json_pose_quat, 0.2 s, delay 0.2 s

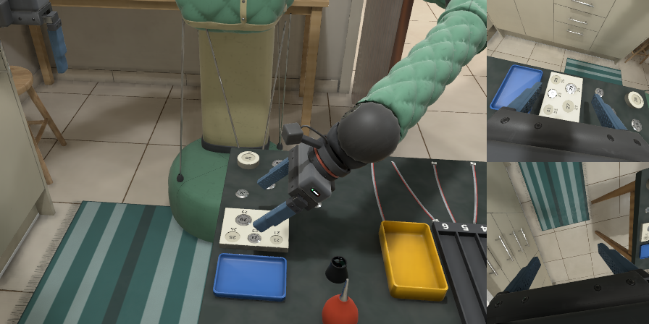R 853 -236 257, 0 0 -100, 0 100 0, 110. L 944 164 68, 0 -71 -71, -100 0 -1, 95. Camera 1536 180 600, -79 -7 -61, -9 100 0
{"right": {"position": [0.853, -0.236, 0.257], "rotation": [0.000, 0.000, -1.000, 0.001], "gripper": 0.110}, "left": {"position": [0.944, 0.164, 0.068], "rotation": [0.269, 0.652, -0.654, 0.272], "gripper": 0.095}}

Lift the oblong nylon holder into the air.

{"right": {"position": [0.854, -0.235, 0.257]}, "left": {"position": [0.947, 0.159, 0.024], "rotation": [0.270, 0.655, -0.651, 0.273]}}
